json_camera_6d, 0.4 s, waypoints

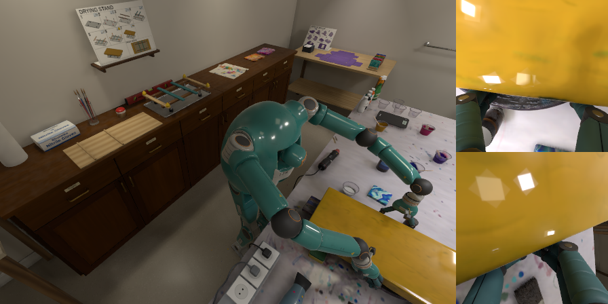R 562 512 861, 49 76 43, 60 7 -80, 0, tips 0 -5 144, 12 5 146, -12 4 146. L 781 342 1041, -12 84 53, -83 -38 41, 110, tips 0 63 147, 12 -64 148, -12 -66 147. Base. Camera 1007, 0 -74 -67
{"right": {"position": [0.562, 0.512, 0.861], "rotation": [0.639, -0.647, 0.417, 0.596, 0.074, -0.800], "gripper": 0.000, "thumb": [0.000, -0.005, 0.144], "index": [0.012, 0.005, 0.146], "middle": [-0.012, 0.004, 0.146]}, "left": {"position": [0.781, 0.342, 1.041], "rotation": [-0.551, 0.392, -0.737, -0.826, -0.381, 0.414], "gripper": 0.110, "thumb": [0.000, 0.063, 0.147], "index": [0.012, -0.064, 0.148], "middle": [-0.012, -0.066, 0.147]}, "base": [0.000, 0.000, 0.000]}

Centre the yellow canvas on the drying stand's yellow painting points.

{"right": {"position": [0.571, 0.480, 0.851], "rotation": [0.625, -0.656, 0.424, 0.609, 0.069, -0.790], "gripper": 0.000, "thumb": [0.000, -0.005, 0.144], "index": [0.012, 0.001, 0.146], "middle": [-0.012, 0.003, 0.146]}, "left": {"position": [0.771, 0.327, 1.014], "rotation": [-0.549, 0.383, -0.743, -0.825, -0.391, 0.408], "gripper": 0.117, "thumb": [0.000, 0.067, 0.145], "index": [0.012, -0.067, 0.147], "middle": [-0.012, -0.067, 0.147]}, "base": [0.000, 0.000, 0.001]}
